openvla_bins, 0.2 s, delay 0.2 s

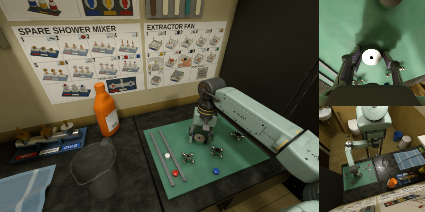R 177 142 609, 0 83 56, 97 13 -19, 61. Base. Head -13 34. Camera 489, 0 -83 -57

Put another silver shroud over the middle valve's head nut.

128 128 128 128 128 128 83 128 128 128 128 128
